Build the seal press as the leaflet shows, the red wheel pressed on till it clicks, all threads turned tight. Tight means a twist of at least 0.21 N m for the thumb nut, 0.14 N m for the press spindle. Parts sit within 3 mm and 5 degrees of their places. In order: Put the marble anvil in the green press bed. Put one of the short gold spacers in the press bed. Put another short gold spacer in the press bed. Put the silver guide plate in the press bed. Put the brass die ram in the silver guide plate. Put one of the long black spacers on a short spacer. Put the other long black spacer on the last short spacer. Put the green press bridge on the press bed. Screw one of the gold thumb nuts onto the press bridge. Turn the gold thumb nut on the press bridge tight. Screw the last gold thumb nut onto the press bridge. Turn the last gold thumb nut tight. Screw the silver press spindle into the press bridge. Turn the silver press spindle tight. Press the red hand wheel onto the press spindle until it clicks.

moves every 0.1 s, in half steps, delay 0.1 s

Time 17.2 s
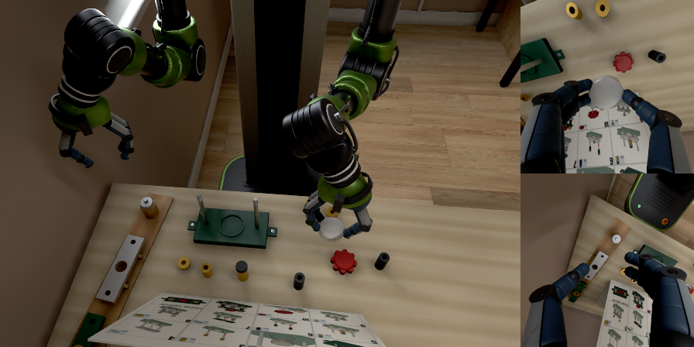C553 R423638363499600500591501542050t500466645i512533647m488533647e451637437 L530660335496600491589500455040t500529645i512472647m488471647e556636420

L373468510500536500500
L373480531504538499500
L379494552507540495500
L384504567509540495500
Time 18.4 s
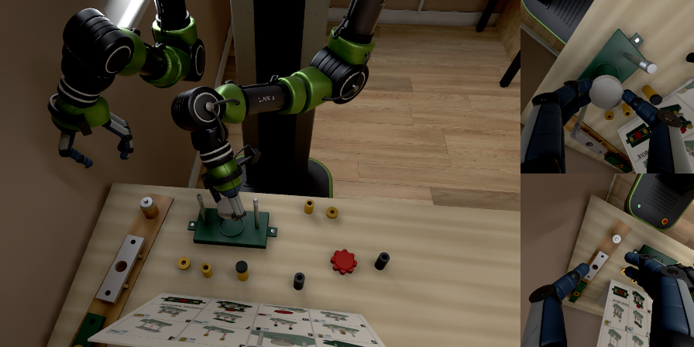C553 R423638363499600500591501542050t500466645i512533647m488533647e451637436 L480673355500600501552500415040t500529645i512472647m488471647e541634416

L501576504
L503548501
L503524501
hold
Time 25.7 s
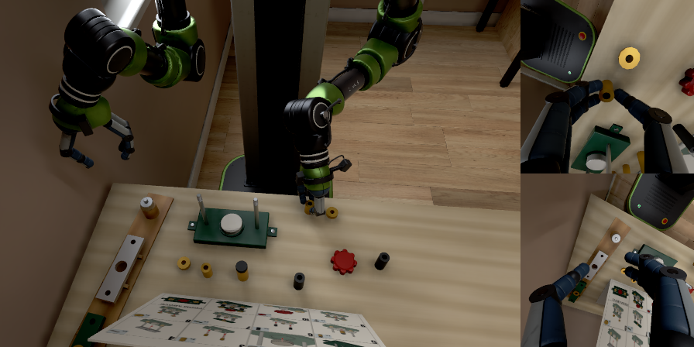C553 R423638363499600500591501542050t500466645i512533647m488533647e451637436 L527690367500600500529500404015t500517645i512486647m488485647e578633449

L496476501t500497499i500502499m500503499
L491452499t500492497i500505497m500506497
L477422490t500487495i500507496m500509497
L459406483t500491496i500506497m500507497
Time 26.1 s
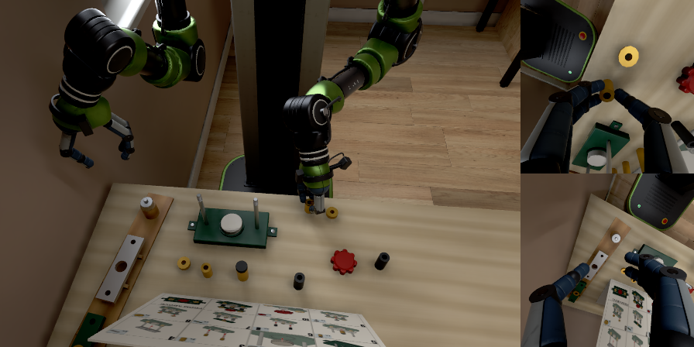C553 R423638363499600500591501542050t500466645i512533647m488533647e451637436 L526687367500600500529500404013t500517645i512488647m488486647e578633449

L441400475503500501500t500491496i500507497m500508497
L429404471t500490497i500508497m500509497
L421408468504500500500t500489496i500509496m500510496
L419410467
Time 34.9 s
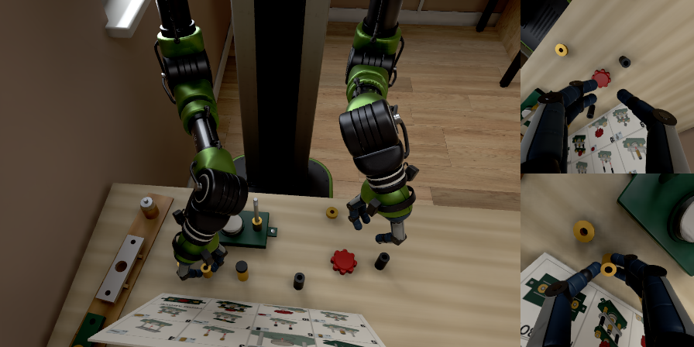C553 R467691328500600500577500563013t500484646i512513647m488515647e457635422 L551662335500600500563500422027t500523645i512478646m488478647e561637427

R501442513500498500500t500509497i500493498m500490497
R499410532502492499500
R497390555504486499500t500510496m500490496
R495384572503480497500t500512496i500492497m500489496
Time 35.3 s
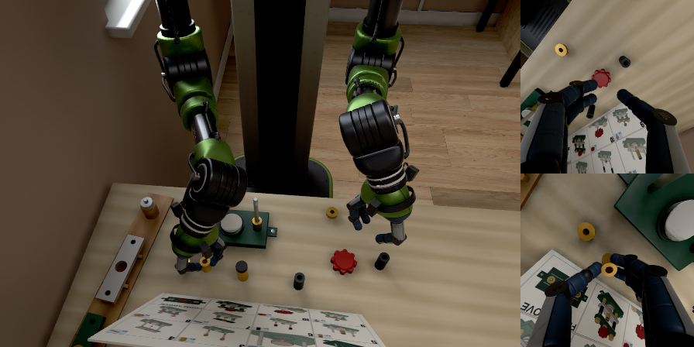C553 R467683329500600500576500564012t500485645i512513647m488514647e456635423 L551662335500600500563500422027t500523645i512478646m488478647e561637427

R494384581503478497500t500513495i500491496m500488495
R495388588503478497500
R494394590504478499500
R491416585504478499500
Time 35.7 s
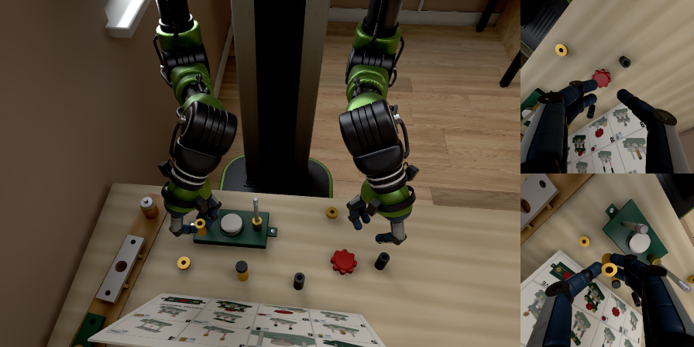C553 R466663342501600502568498573011t500485645i512512646m488514647e454637432 L551662335500600500563500422027t500523645i512478646m488478647e561637427

R492442576504480499500 L501500502
R494478552
R497504527
hold
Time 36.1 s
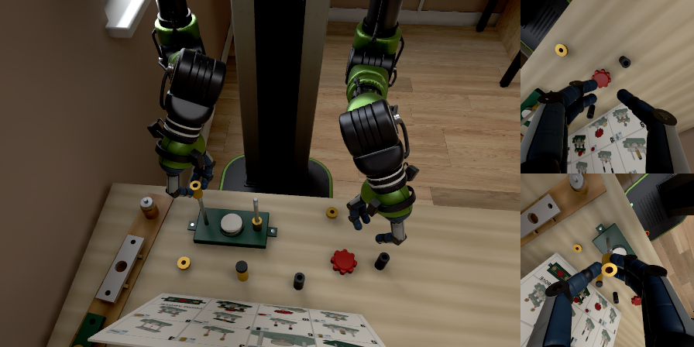C553 R465652355502600503559496580011t500485645i512512646m488514647e452637440 L551662335500600500563500422027t500523645i512478646m488478647e561637427

R501508502
hold
hold
hold
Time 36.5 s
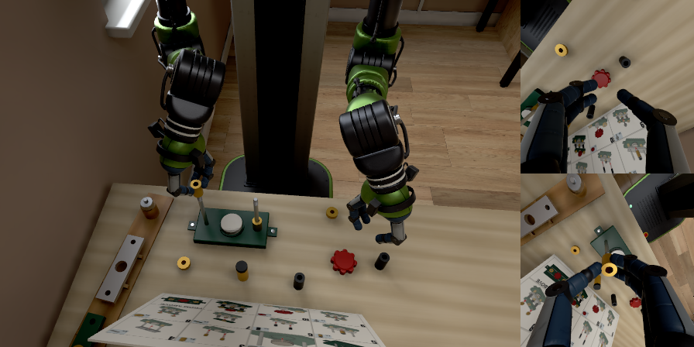C553 R465653356502600504559496581011t500485645i512512646m488514647e451637441 L551663335500600500563500422027t500523645i512478646m488478647e561637427

R497500503497500497500
R497502503495500493500
R497504503
R497506503
R499508503
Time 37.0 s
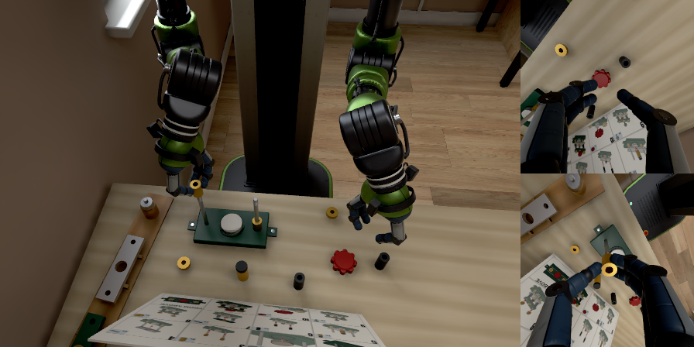C553 R464654356505600502559496581011t500485645i512512646m488514647e451637443 L551662335500600500563500422027t500523645i512478646m488478647e561637427

R499510503
R501510502
R501508502
R501506502
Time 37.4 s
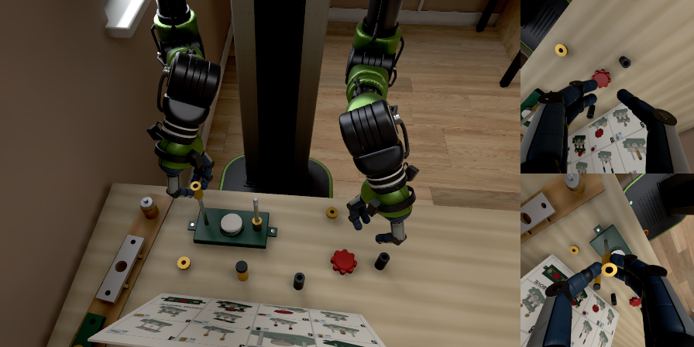C553 R464656356505600502559495581011t500485645i512512646m488514647e450637444 L551663335500600500563500422027t500523645i512478646m488478647e561637427

hold
hold
hold
R501524502
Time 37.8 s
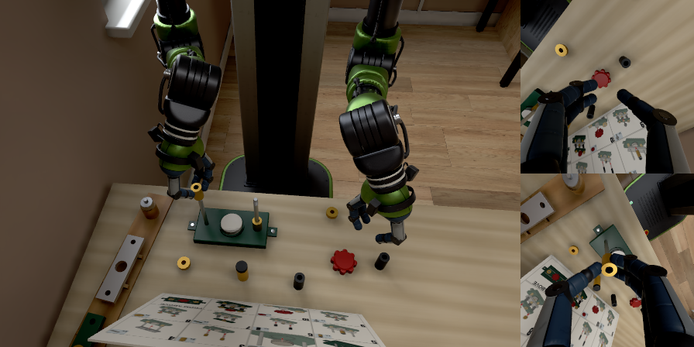C553 R464656356505600502559495581011t500485645i512512646m488514647e450637444 L551662335500600500563500422027t500523645i512478646m488478647e561637427

R499554503
R499584503
R499600503
R501606502
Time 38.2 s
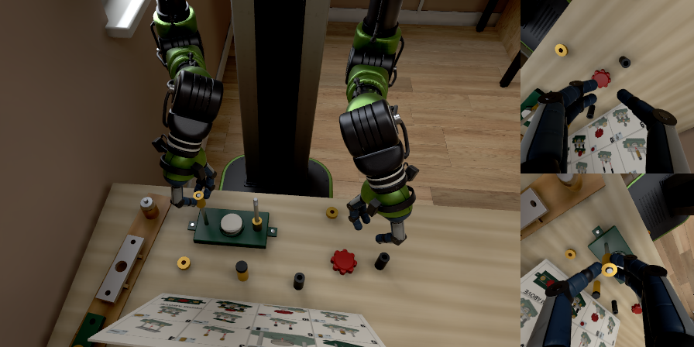C553 R464666356505600502559495581011t500485645i512512646m488514647e449637447 L551662335500600500563500422027t500523645i512478646m488478647e561637427

R499606503
R499586503i500493498m500487495
R499562503
R501534502
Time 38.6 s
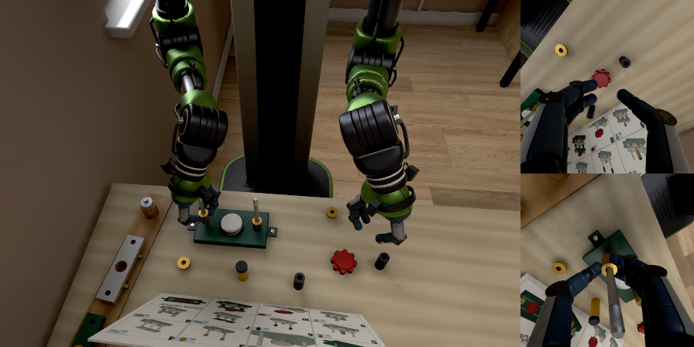C553 R464683356505600502559495581011t500486645i512512646m488514647e448636451 L551662335500600500563500422027t500523645i512478646m488478647e561637427

hold
hold
Rt500508497i500495498m500490496
hold
Rt500506498i500496499m500493497
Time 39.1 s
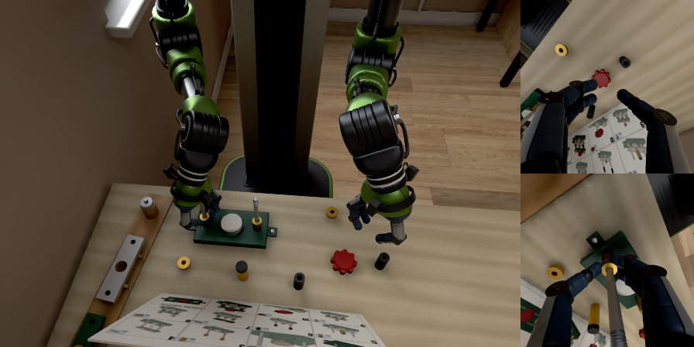C553 R464686356505600502559495581011t500485645i512512647m488514647e448636452 L551662335500600500563500422027t500523645i512478646m488478647e561637427

R499498503t500502499i500499499m500497499
Rt500499500i500501500m500501500
R499496503t500498500i500502500m500502500
R499490503t500497500i500503500m500503500
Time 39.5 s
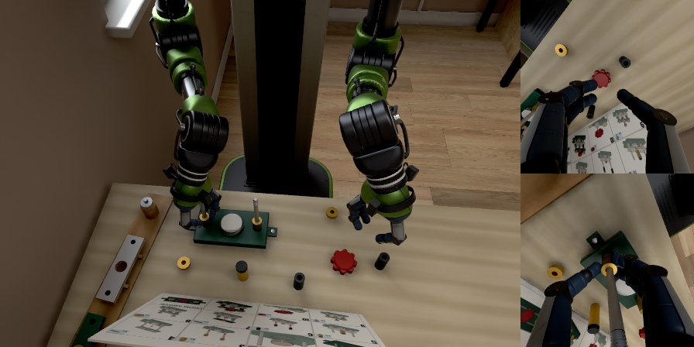C553 R464686356505600502559495581014t500484645i512513647m488516647e448636452 L551663335500600500563500422027t500523645i512478646m488478647e561637427

R497470503498502501500t500496500i500505500m500504500
R491454505500508500500t500489500i500513500m500512499
R477456513501520502500t500482500i500520500m500518499
R462472519501532502500t500485500m500515500
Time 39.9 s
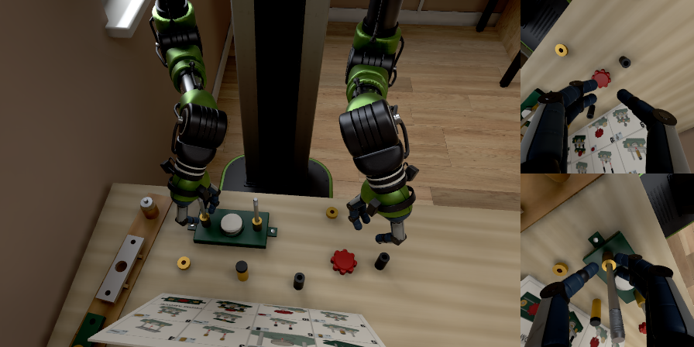C553 R463681357505600502561496579029t500476646i512521647m488523647e448636452 L551662335500600500563500422027t500523645i512478646m488478647e561637427

R453490522501542502500i500510500m500509500
R450498519501544502500
R448502515501546504500
R448504509501544504500
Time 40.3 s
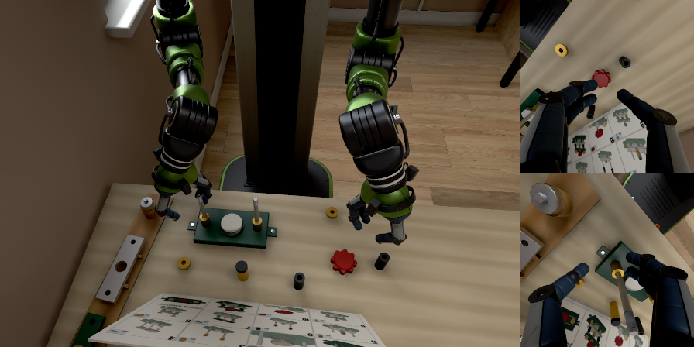C553 R455679360504600501578496563053t500464646i512534647m488535647e448636453 L551662335500600500563500422027t500523645i512478646m488478647e561637427

R446504499501544504500
R445502491501544504500
R444502481501546504500
R443504473501546504500
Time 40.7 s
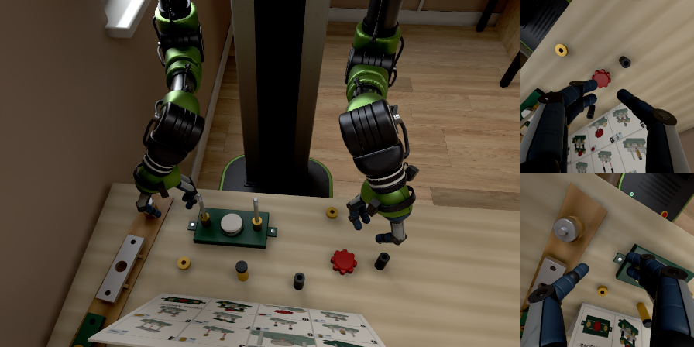C553 R446680359503600501592497540054t500464646i512534647m488535647e450636451 L551662335500600500563500422027t500523645i512478646m488478647e561637427

R442504460499544503500
R441502447499544503500
R440502433499544503500
R438502421500546504500
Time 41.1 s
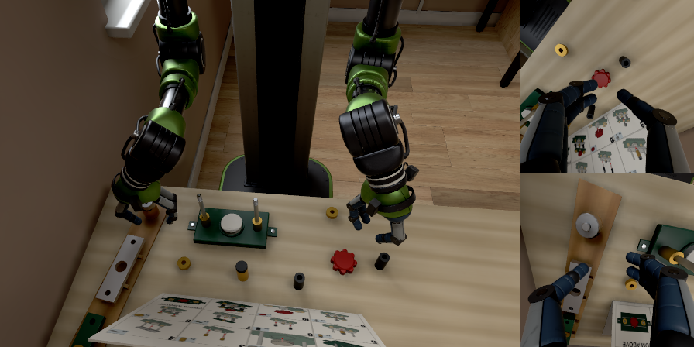C553 R436681352502600500599498514054t500464646i512534647m488535647e451637441 L551662335500600500563500422027t500523645i512478646m488478647e561637427

R437504413500544504500
R439504412501544502500
R447514422499538503500
R454522436499532503500
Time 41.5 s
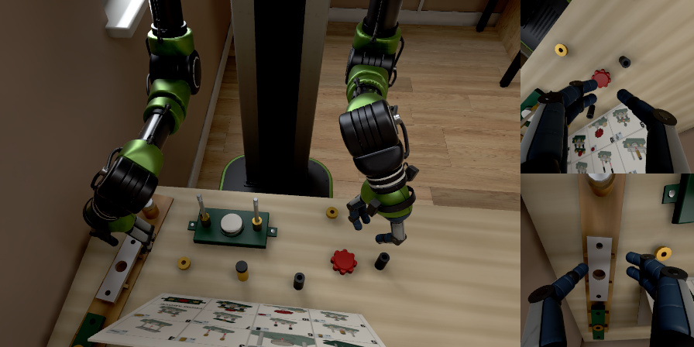C553 R425682336501600500599499487054t500464646i512534647m488535647e450635422 L551663335500600500563500422027t500523645i512478646m488478647e561637427

R472530461499520503500
R487526482
R497518497
hold
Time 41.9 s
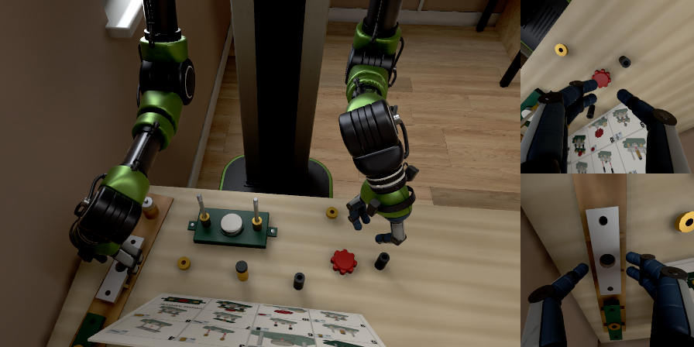C553 R421686329500600500597500476054t500464646i512534647m488535647e448632411 L551662335500600500563500422027t500523645i512478646m488478647e561637427

hold
hold
hold
R503508501
R503518501
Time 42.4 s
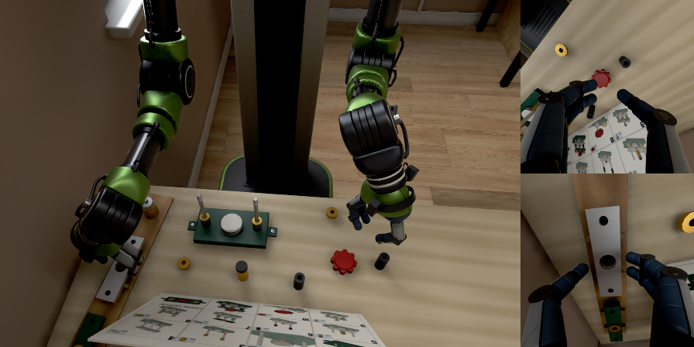C553 R421687329499600500597500476054t500464646i512534647m488535647e448632411 L551663335500600500563500422027t500523645i512478646m488478647e561637427

R503524503
R501522502
R501514502
hold
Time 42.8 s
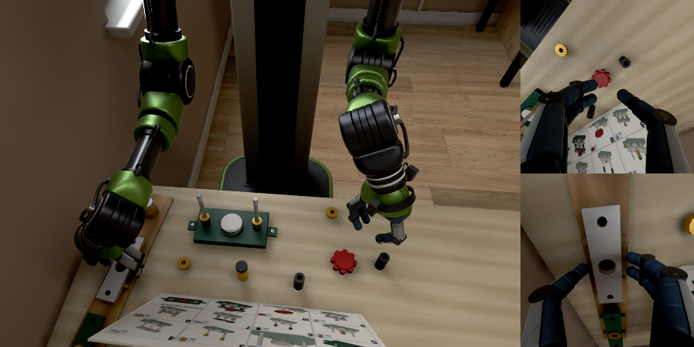C553 R421691329499600500597500476054t500464646i512534647m488535647e448632411 L551662335500600500563500422027t500523645i512478646m488478647e561637427

R501502502
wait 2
Rt500504500i500496500m500496500
R499500503t500505500i500495500m500495500
Rt500505500i500495500m500495500
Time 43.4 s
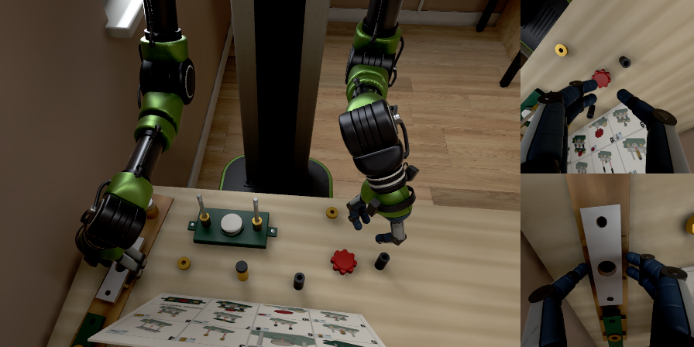C553 R421692329499600500597500476051t500466646i512533647m488534647e448632411 L551662335500600500563500422027t500523645i512478646m488478647e561637427

Rt500505500i500495500m500495500
R500500500t500505500i500495500m500495500
Rt500505500i500495500m500494500
Rt500501500i500499500m500494500
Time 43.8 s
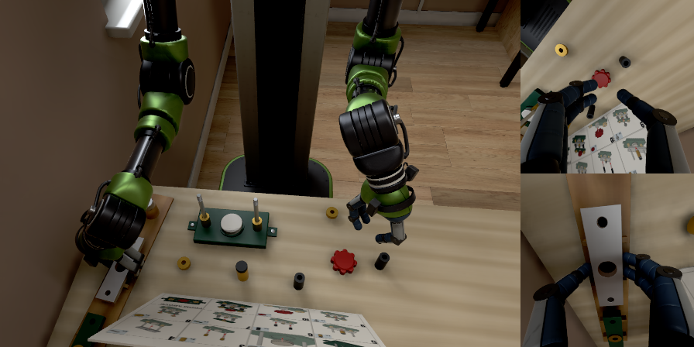C553 R421692330499600500597500476040t500471646i512528647m488528647e448632411 L551662335500600500563500422027t500523645i512478646m488478647e561637427

R501494502t500506499i500495499m500495499
R506474504499496498500t500517494i500487496m500488496
R514450510502490499500t500527489i500480493m500481493
R530438516502478499500t500527489i500479493m500480493
R543438524500466500500i500478493m500478493
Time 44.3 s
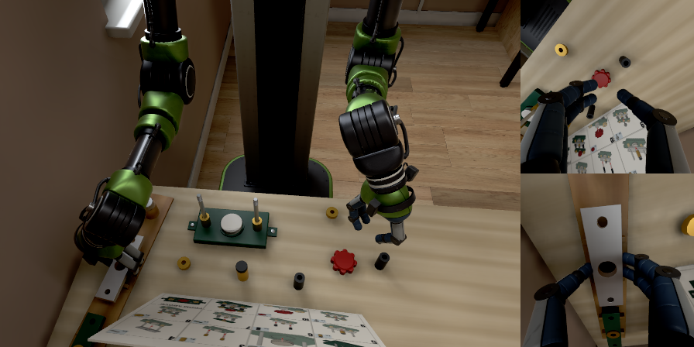C553 R422689330500600500597500478036t500473645i512527647m488527647e448633412 L551663335500600500563500422027t500523645i512478646m488478647e561637427

R554446529500458500500
R557450532500454500500
R557454532502452499500
R557456532502452499500
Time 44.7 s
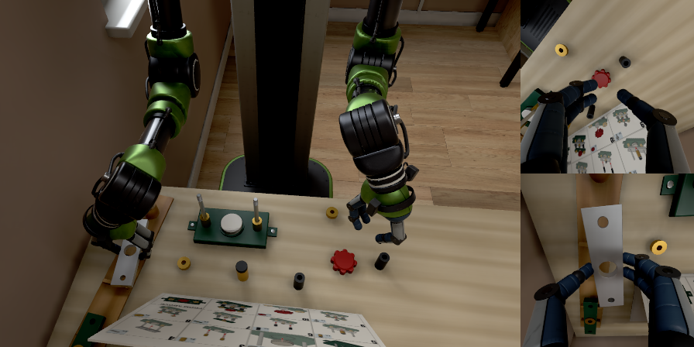C553 R430679334500600500600500500036t500474644i512527647m488527647e451635420 L551662335500600500563500422027t500523645i512478646m488478647e561637427

R556456530502454499500
R556456530500454500500
R557456532499454498500
R557456532499454498500
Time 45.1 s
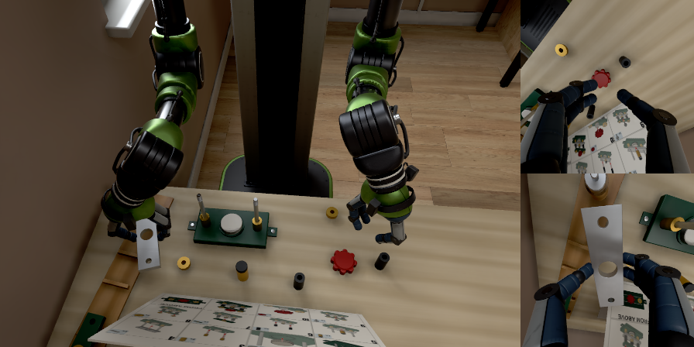C553 R439672339500600501596500528036t500474644i512527647m488527647e452636428 L551663335500600500563500422027t500523645i512478646m488478647e561637427

R557456532501454497500
R557456532502454499500
R556454530502454499500
R556454530502454499500
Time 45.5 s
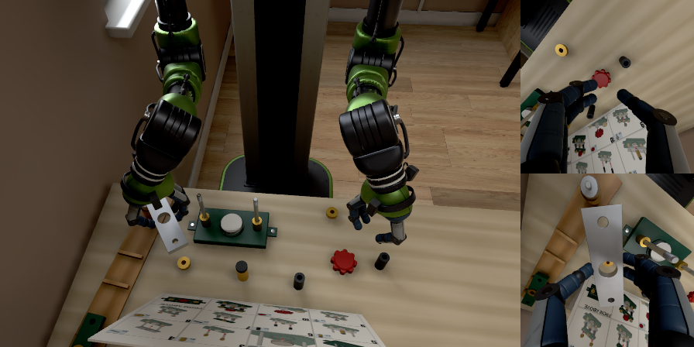C553 R449664345500600501585499553036t500474644i512527647m488527647e452637434 L551662335500600500563500422027t500523645i512478646m488478647e561637427

R556454530499454498500
R557456532499452498500
R557456532501452497500
R556456530501454497500
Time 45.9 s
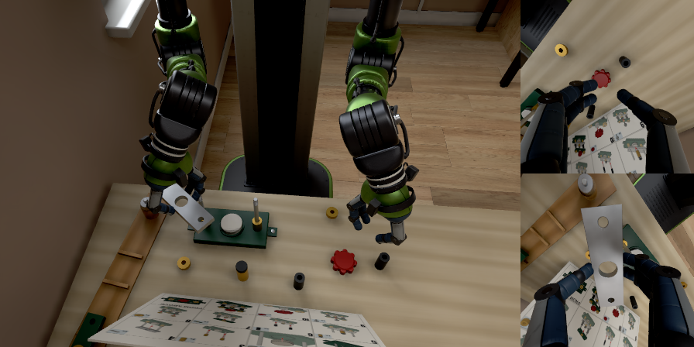C553 R459657350500600501567499574036t500474644i512527647m488527647e452637438 L551663335500600500563500422027t500523645i512478646m488478647e561637427

R556458530501454497500
R557462532501454497500
R557468532501454497500
R557480532499454498500
